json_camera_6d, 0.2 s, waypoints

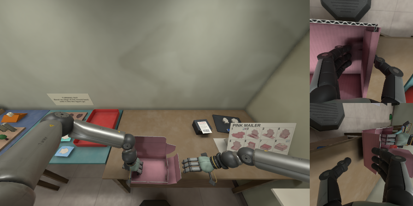R 199 392 617, -74 49 46, -67 -57 -48, 51, tips 0 -35 145, 23 33 147, 0 34 146, -23 33 147. L -141 439 682, -5 75 66, -100 -6 0, 49, tips 0 34 145, 23 -32 147, 0 -33 147, -23 -32 147. Base. Head 0 41. Camera 802, 0 -75 -66
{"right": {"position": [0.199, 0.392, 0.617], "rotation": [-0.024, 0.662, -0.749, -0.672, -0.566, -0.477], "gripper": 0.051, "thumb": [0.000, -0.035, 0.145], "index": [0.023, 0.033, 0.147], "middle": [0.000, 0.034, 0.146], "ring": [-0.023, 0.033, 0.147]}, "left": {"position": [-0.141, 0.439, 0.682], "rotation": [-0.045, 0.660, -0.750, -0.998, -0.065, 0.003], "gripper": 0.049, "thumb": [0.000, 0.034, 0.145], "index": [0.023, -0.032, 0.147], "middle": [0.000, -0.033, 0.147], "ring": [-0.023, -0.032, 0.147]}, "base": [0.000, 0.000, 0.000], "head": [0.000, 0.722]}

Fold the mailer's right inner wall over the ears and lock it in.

{"right": {"position": [0.202, 0.410, 0.638], "rotation": [-0.029, 0.664, -0.747, -0.754, -0.505, -0.419], "gripper": 0.045, "thumb": [0.000, -0.031, 0.144], "index": [0.023, 0.032, 0.147], "middle": [0.000, 0.032, 0.146], "ring": [-0.023, 0.032, 0.147]}, "left": {"position": [-0.142, 0.447, 0.688], "rotation": [-0.045, 0.655, -0.754, -0.996, -0.085, -0.014], "gripper": 0.052, "thumb": [0.000, 0.034, 0.145], "index": [0.023, -0.037, 0.148], "middle": [0.000, -0.036, 0.148], "ring": [-0.023, -0.042, 0.148]}, "base": [0.000, 0.000, 0.000], "head": [0.000, 0.724]}
